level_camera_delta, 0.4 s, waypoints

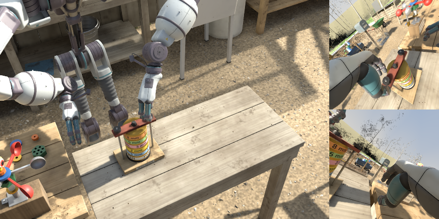R -437 1156 990, 12 80 -59, 16 -61 -78, 50, tips 21 23 153, 33 93 155, 9 93 154. L -121 1055 1042, 0 100 -1, 16 1 99, 47, tips 21 -24 153, 34 -92 154, 9 -91 154. Base. Camera 2088, -4 71 70, 100 5 0

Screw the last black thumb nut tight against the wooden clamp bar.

R499500499500500499501t500500501i500501499m500500500 L500502500501426501499t500500500i500501500m500500500 B501500500
